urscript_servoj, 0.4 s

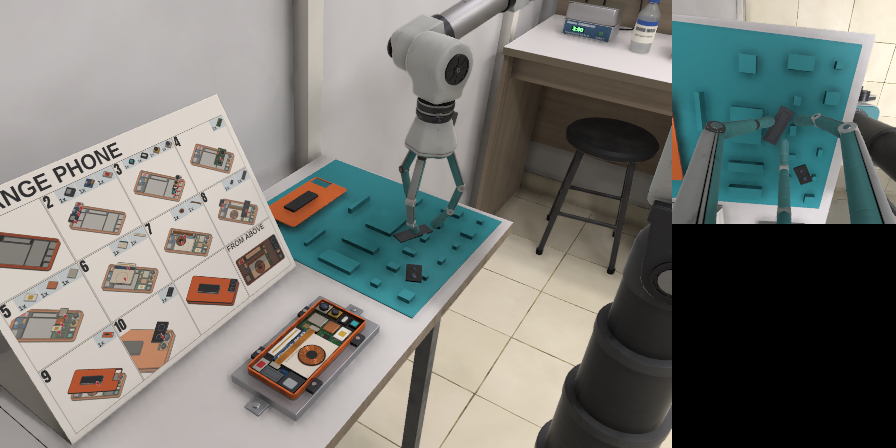R joints 77 49 -105 112 -108 71 95, 388 -156 31, 0 0 -100, -89 46 0, 34, tips 0 -23 199, 20 12 200, -21 12 200. Torso joints 434. Base. Camera 50 680 626, 43 -70 -56, -84 -54 3
servoj([1.3525, 0.8498, -1.8395, 1.9472, -1.8884, 1.2315, 1.6557])
rq_move(205)
set_thumb([0.000, -0.023, 0.199])
set_index([0.020, 0.012, 0.200])
set_middle([-0.021, 0.012, 0.200])
set_torso([0.434])
set_base([0.000, 0.000, 0.0000])

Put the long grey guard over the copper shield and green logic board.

servoj([1.3299, 0.8412, -1.8474, 1.9340, -1.9177, 1.2096, 1.6463])
set_index([0.021, 0.012, 0.200])
set_base([0.000, 0.000, 0.0001])
